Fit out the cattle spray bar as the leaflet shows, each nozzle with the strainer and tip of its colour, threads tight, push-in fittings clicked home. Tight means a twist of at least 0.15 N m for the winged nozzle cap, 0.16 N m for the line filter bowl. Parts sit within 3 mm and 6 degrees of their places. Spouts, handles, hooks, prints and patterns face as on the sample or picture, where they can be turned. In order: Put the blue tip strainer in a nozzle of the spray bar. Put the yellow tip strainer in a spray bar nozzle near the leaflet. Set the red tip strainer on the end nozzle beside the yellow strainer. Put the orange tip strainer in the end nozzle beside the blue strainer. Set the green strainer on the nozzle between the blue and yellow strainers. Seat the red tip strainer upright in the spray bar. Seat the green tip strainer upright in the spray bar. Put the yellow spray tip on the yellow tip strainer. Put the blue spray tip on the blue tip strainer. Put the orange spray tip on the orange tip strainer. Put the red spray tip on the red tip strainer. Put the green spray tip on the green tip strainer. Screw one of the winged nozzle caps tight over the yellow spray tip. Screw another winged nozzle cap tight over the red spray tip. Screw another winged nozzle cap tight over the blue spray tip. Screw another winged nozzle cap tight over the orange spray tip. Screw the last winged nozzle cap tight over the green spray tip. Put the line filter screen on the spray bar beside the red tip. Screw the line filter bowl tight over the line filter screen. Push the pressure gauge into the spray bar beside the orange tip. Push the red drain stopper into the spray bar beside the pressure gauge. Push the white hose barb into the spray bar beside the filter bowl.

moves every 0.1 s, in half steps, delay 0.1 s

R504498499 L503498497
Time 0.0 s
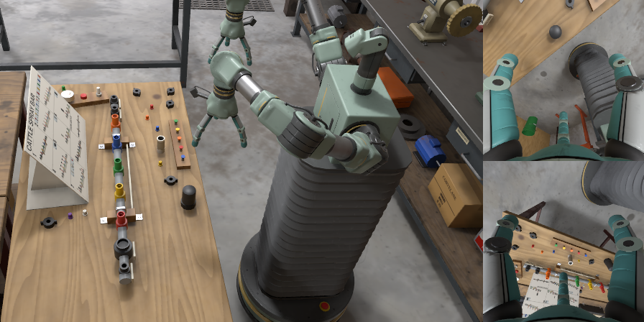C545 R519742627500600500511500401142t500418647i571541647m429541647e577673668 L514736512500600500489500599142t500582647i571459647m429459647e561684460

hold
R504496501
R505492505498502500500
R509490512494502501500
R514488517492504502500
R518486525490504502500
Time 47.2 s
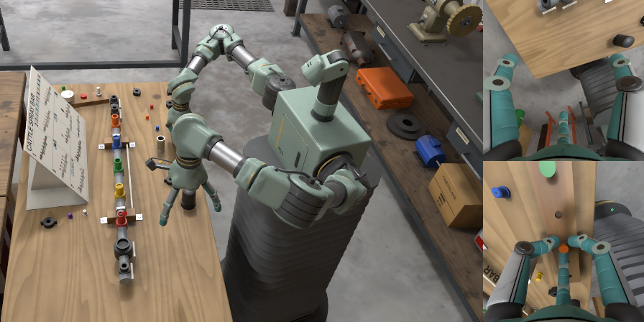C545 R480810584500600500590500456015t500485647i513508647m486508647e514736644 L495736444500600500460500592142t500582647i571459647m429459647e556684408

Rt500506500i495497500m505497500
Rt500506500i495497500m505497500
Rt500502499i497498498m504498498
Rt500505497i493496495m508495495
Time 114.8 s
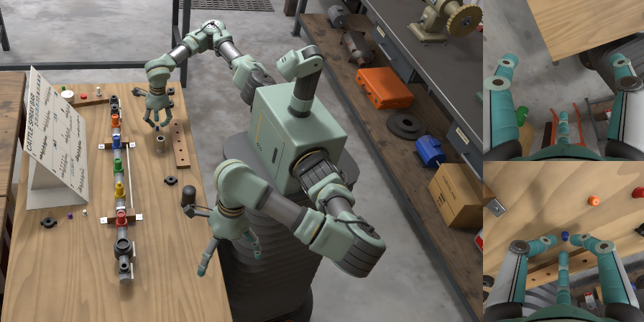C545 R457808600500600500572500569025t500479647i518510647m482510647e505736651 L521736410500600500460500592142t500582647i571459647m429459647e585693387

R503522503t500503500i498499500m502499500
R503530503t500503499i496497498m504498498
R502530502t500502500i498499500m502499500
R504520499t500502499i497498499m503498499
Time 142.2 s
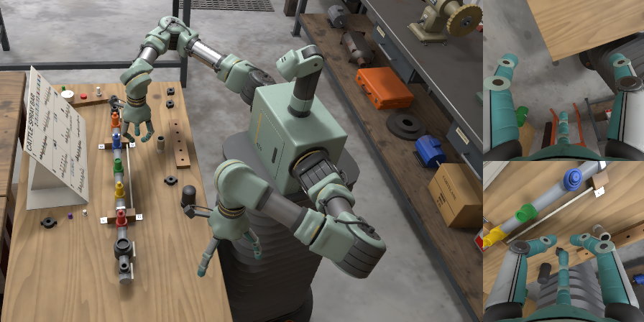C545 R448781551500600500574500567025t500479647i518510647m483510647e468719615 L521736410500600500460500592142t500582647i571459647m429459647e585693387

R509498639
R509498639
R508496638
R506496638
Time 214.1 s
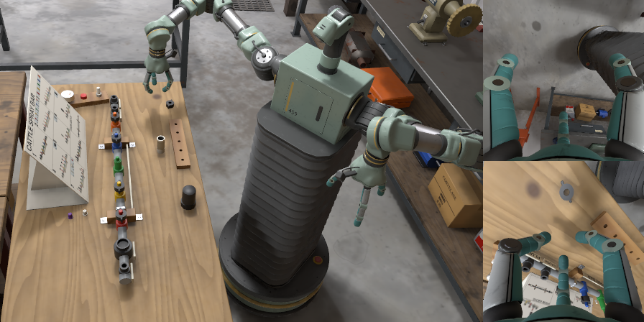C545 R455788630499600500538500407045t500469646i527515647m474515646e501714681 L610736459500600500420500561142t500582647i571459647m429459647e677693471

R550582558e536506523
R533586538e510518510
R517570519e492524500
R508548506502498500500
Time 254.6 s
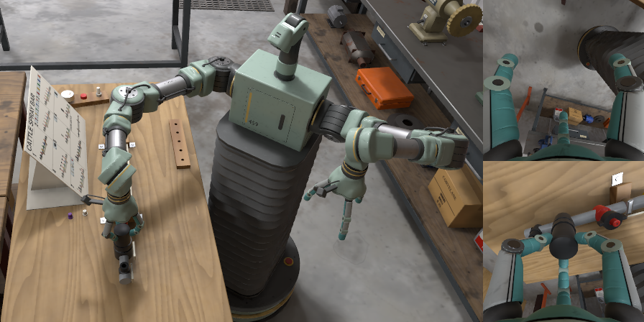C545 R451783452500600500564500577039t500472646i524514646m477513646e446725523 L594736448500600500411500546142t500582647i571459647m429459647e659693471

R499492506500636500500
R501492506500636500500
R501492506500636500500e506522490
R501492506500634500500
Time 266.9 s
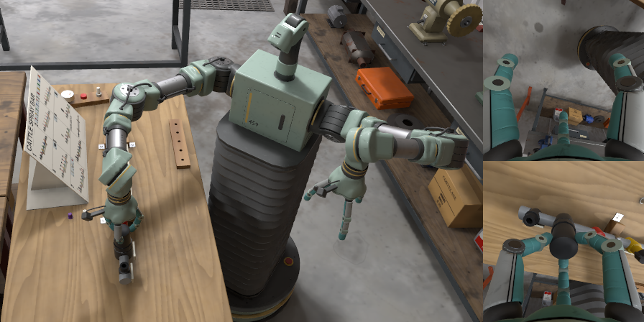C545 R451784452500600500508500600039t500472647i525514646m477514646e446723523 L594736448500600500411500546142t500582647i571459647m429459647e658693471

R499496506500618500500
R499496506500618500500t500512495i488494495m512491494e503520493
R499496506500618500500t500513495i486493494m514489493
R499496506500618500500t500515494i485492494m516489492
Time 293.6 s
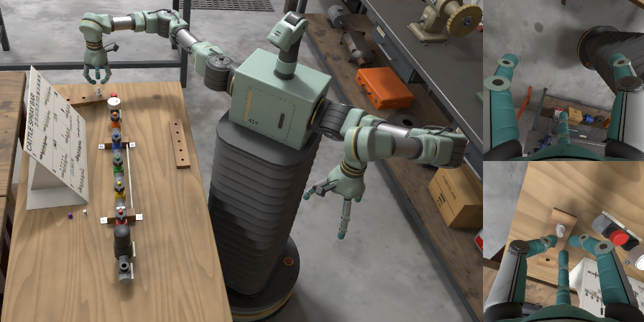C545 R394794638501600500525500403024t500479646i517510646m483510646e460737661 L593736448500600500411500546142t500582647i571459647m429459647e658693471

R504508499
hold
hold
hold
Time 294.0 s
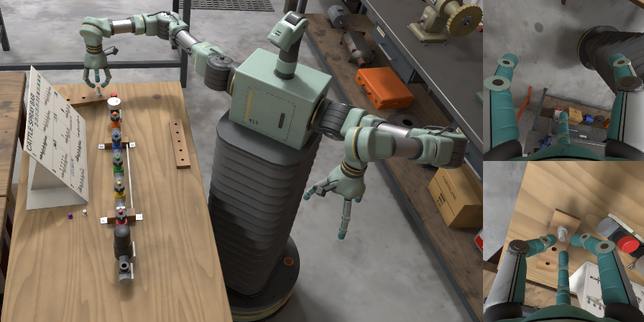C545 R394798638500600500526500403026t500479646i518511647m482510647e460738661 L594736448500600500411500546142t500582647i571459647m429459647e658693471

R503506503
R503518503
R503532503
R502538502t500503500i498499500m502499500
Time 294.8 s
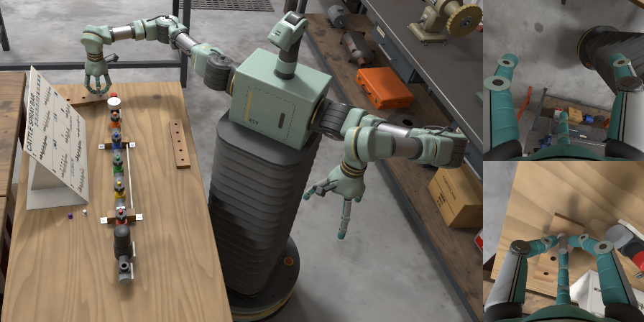C545 R394807639500600500526500403020t500481646i515509646m484509646e460742661 L593736448500600500411500546142t500582647i571459647m429459647e658693471

Rt500500501
Rt500503501i499499501m501499501
Rt500505500i497498500m503498500
Rt500506500i496497500m504498500
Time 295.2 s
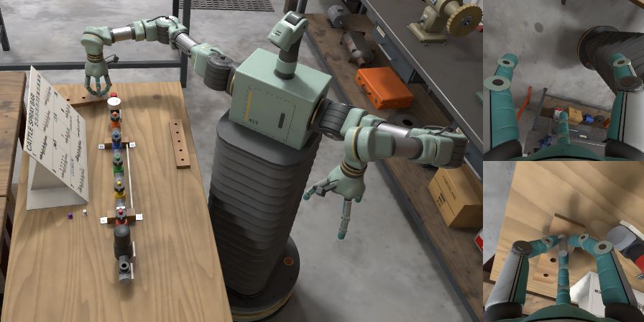C545 R394807639500600500526500403019t500483647i515509647m485509647e460743661 L593736448500600500411500546142t500582647i571459647m429459647e658693471

Rt500506500i496497500m504498500
Rt500505500i496498500m504498500
Rt500500499i498499500m499500500
Rt500505497i495497497m505497497
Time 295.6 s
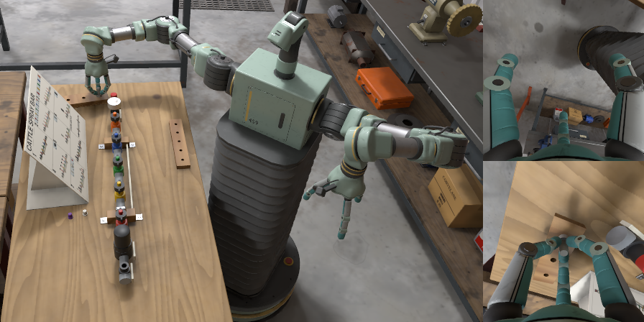C545 R394807639500600500526500403011t500488648i512507647m488508647e460743661 L593736448500600500411500546142t500582647i571459647m429459647e658693471

Rt500508495i491495494m510494494
R502494500t500511494i488493492m513492492
R502482500t500510495
R504464499m512493493e500488502
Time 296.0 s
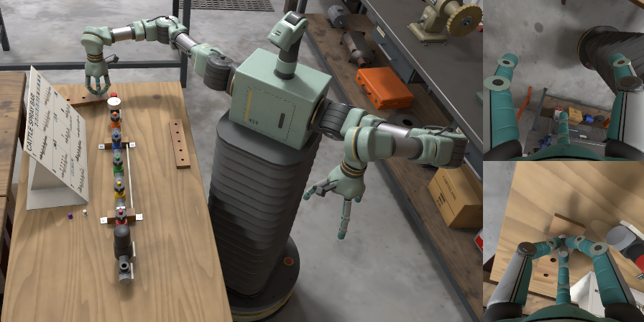C545 R394807639500600500526500403009t500489646i510506646m488507646e460743661 L593736448500600500411500546142t500582647i571459647m429459647e658693471

R503436497500496500500i489494494e496474501
R505412493500494500500e496460501
R505394476500490500500e491448498
R509392457500490500500
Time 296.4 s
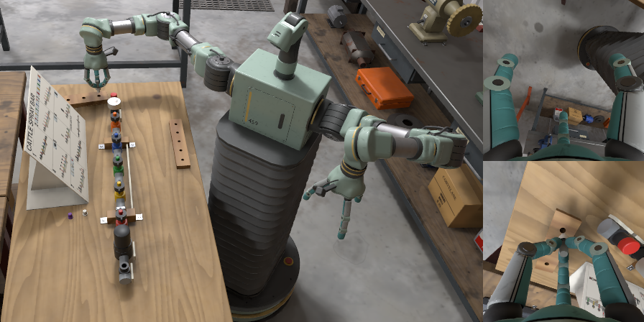C545 R394796638500600500528500404009t500489646i510506646m488507646e460739661 L593736448500600500411500546142t500582647i571459647m429459647e658694471

R511404430500488500500
R512422409500488500500
R514444390500486500500
R517462383500486500500e458494466
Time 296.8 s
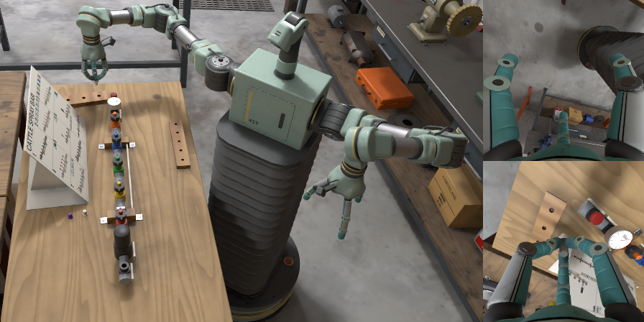C545 R395780625500600500535500406009t500489646i510506646m488507646e457730659 L594736448500600500411500546142t500582647i571459647m429459647e658693471

R518478379500488500500e450504458
R518488379500488500500e446510453
R517496385498488498500
R514500398498490498500
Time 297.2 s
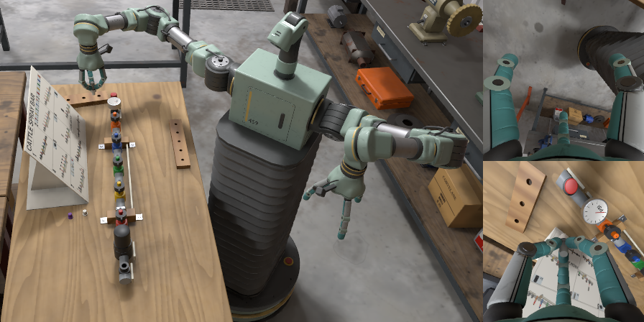C545 R398776604500600501542501409009t500489646i510506646m488507646e449729652 L593736448500600500411500546142t500582647i571459647m429459647e658693471

R511506430498492500500
R507512459
R507510484
hold
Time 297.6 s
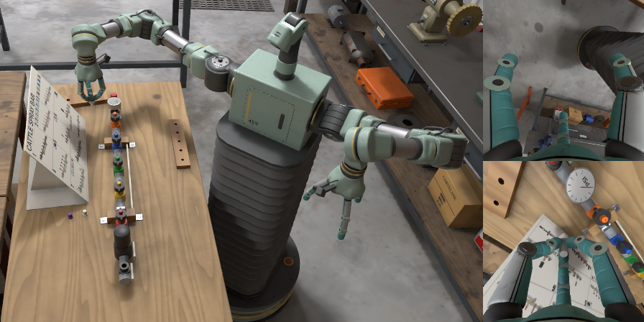C545 R400778591500600500546500411009t500489646i510506646m488507646e443731646 L593736448500600500411500546142t500582647i571459647m429459647e658694471

hold
hold
hold
B504503504
B513510514
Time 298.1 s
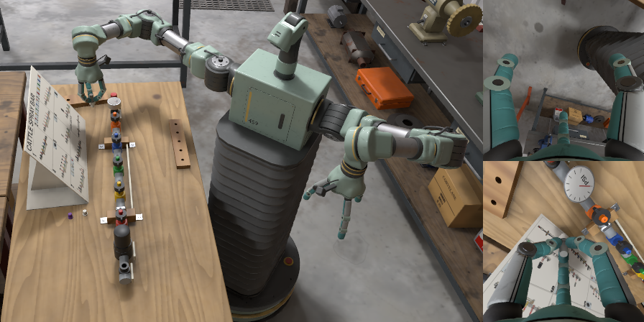C545 R400779591500600500546500411009t500489646i510506646m488507646e443731646 L594736448500600500411500546142t500582647i571459647m429459647e658694471

B524519525
B530523530
R505494485 B527520527
B515511515
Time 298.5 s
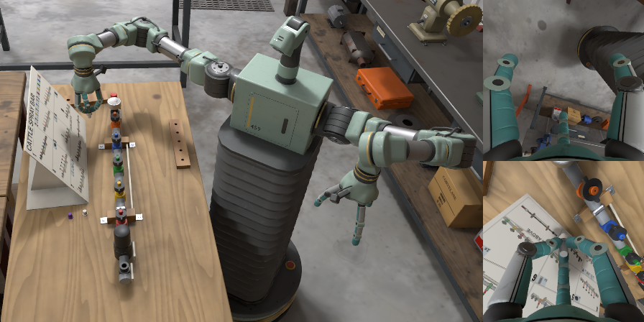C545 R401779572500600499552499414009t500489646i510506646m488507646e440731628 L603735441500600499408500540142t500582647i571459647m429459647e666694466

hold
R495502532498500498500
hold
hold
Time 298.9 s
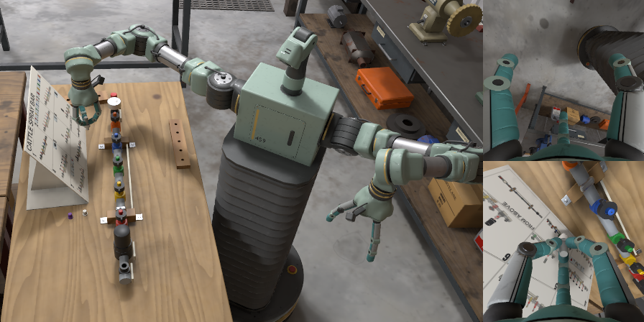C545 R402778561500600500554500416009t500489646i510506646m488507646e441731621 L608736435500600500407500538142t500582647i571459647m429459647e670694465

hold
hold
hold
hold
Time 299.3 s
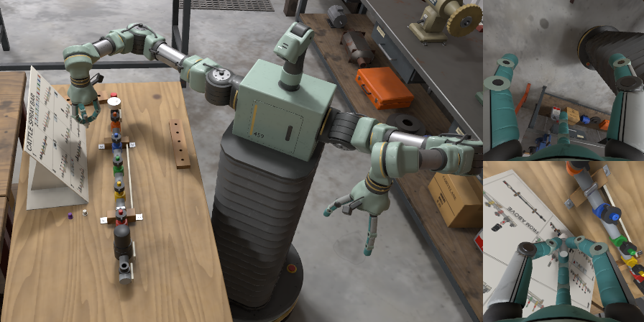C545 R401779562500600500554500416009t500489646i510506646m488507646e439731620 L607736436500600500407500538142t500582647i571459647m429459647e669694464

R503498512498500500500
Rt499509496i490493494m513493493
hold
R502496498
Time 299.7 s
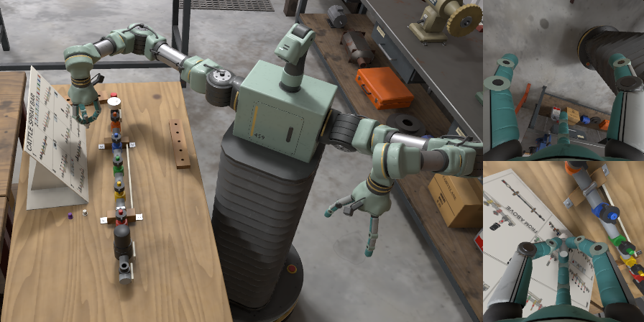C545 R402779562500600500554500416009t500489646i510506646m488507646e440731620 L607736437500600500407500538142t500582647i571459647m429459647e669694464

R505484493500498500500
R508466488500494500500
R519452465500488500500
R532444433500480500500
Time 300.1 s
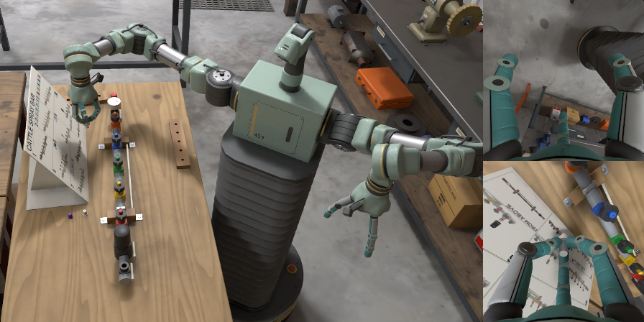C545 R402777561500600500555500417009t500488646i511506646m489507646e439730620 L607736436500600500407500538142t500582647i571459647m429459647e669694464

R542452404500476500500
R548466387500474500500
R551480380500476500500
R553490380500476500500
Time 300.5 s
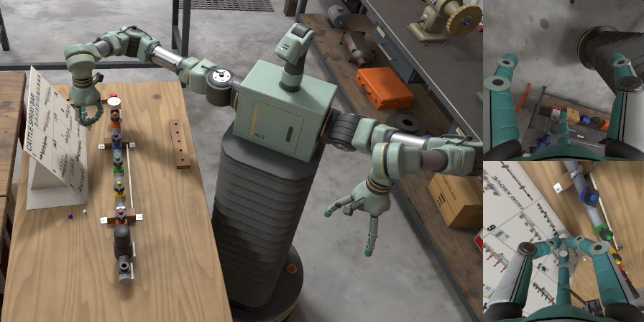C545 R408769547500600500566500425009t500488646i511506646m489507646e433729609 L607736436500600500407500538142t500582647i571459647m429459647e669694464

R553494381500476500500
R553496381500474500500t499509496i489494494m512492493
R553496381498474500500
R553496380498474500500e476510376 Le498500498
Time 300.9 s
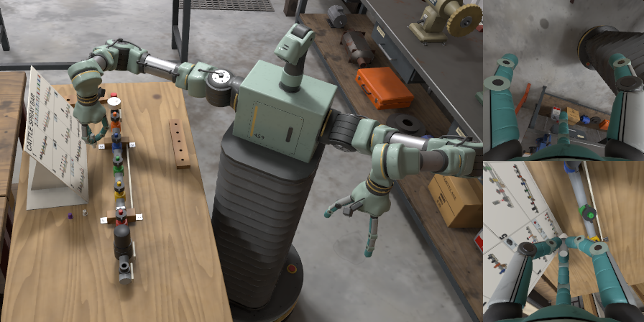C545 R417768525500600501576500435009t500488646i511506646m489507646e426732591 L607736436500600500407500538142t500582647i571459647m429459647e669694464

R553498380498476500500e485502376
R551496380500476500500e491486377 Le495498497
R551496380500476500500e498486380
R551496380500474500500e505486378
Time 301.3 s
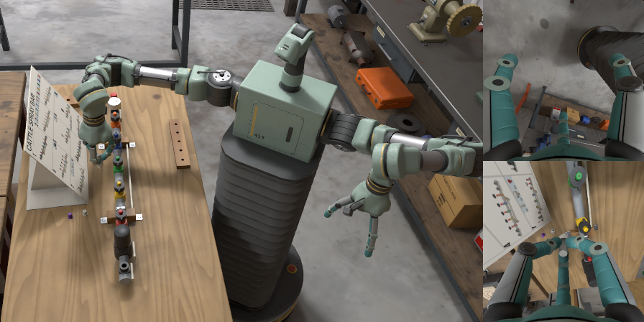C545 R426768504500600500585500448009t500488647i511506646m489507646e422733570 L607736436500600500407500538142t500582647i571459647m429459647e669693464

R553496381498474500500e513480376
R551498382498474500500
R551496382498476500500
R551498380498476500500
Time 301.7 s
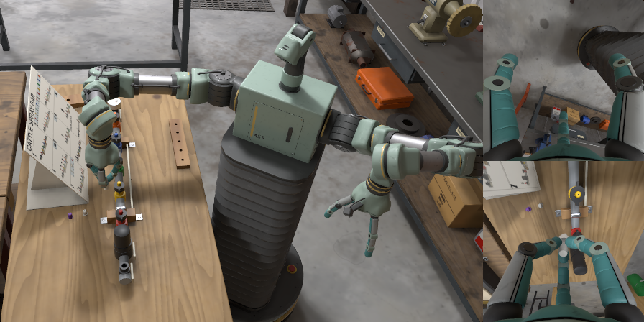C545 R435768482500600500592500462009t500488647i511506646m489507646e424729548 L607736436500600500407500538142t500582647i571459647m429459647e670694465

R551498380498476500500
R551498380498474500500
R551498382498474500500
R551500382500474500500
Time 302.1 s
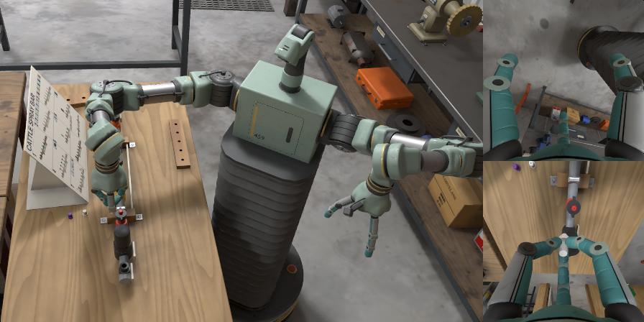C545 R444768460500600500597500476009t500488647i511506646m489507646e431727527 L607736436500600500407500538142t500582647i571459647m429459647e670694465

R549518391498476500500
R543542400498476500500
R531572427498476500500
R519586457498478500500
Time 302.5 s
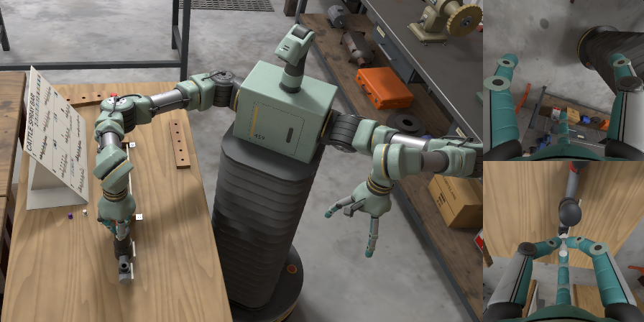C545 R452771440500600500600500491009t500488647i511506646m489507646e443727509 L607736436500600500407500538142t500582647i571459647m429459647e670694465

R508578482498484500500
R503556497498490500500
R498530502
hold
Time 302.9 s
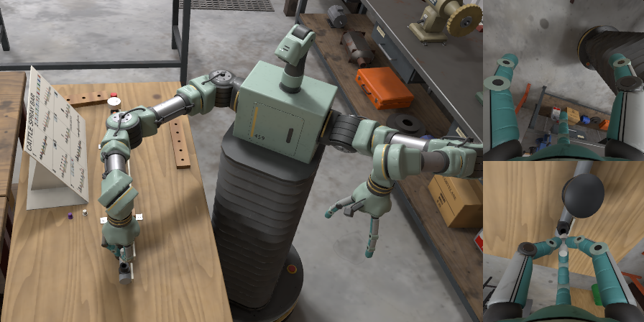C545 R455785434500600500600500503009t500488647i511506646m489507646e447734504 L607736436500600500407500538142t500582647i571459647m429459647e670694465

hold
hold
hold
hold
hold
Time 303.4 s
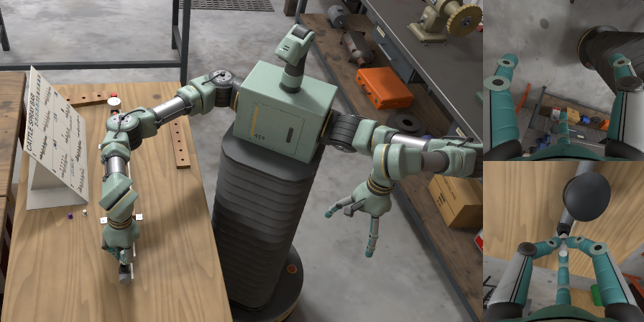C545 R455786434500600500600500503009t500488647i511506646m489507646e446736504 L607736436500600500407500538142t500582647i571459647m429459647e670694465

Rt499510495m512492493
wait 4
R499498504
hold
hold
hold
R500500502
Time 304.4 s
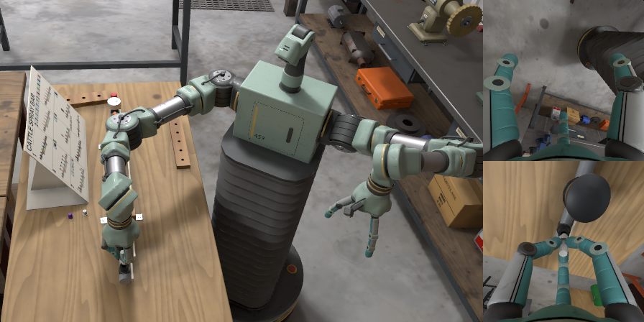C545 R455786434500600500600500503009t500488647i511506646m489506646e446736504 L607736436500600500407500538142t500582647i571459647m429459647e670694465

R500502502
R500510502
R498514502
R498518502
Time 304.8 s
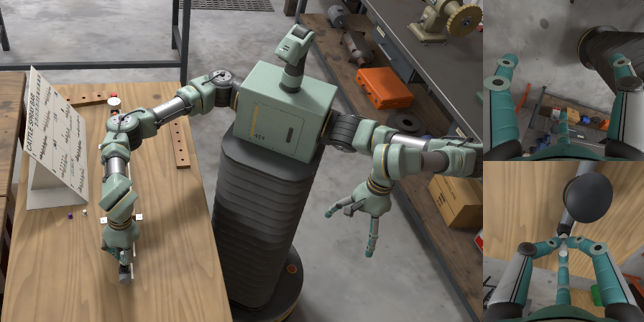C545 R455788434500600500600500503009t500488647i511506646m489506646e446736504 L607736436500600500407500538142t500582647i571459647m429459647e670694465

R500518502
hold
R501506504
hold
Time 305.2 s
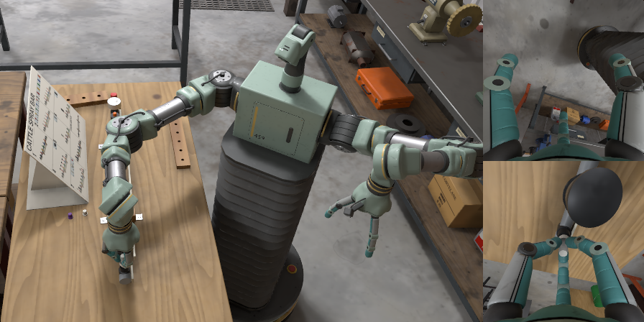C545 R455791434500600500600500503009t500488647i511506646m489506646e447738504 L607736436500600500407500538142t500582647i571459647m429459647e670694465

hold
R499504504t499516491i482490488m519488487
R498510502t499524485i473485479m529483477
R498518502t499525483i471484477m530482475
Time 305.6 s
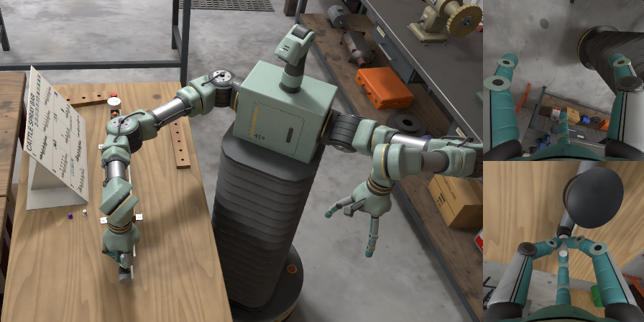C545 R455791434500600500600500503008t500489646i510506646m489506646e446739504 L607736436500600500407500538142t500582647i571459647m429459647e670694465

R498520502t499525484
R499522504t499524484i472483477
R499530504t499523485
hold
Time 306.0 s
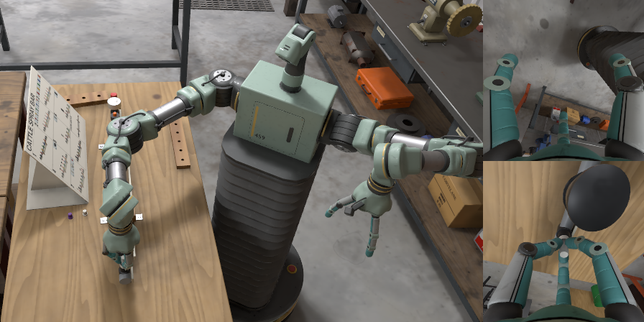C545 R455793434500600499600500503007t500490645i510506645m489507645e447740504 L608736436500600500407500538142t500582647i571459647m429459647e670694465

hold
hold
R499532504t500531477i464479465m537479465
R499536504t500532475i463479462m538478462
R499540504t500532475
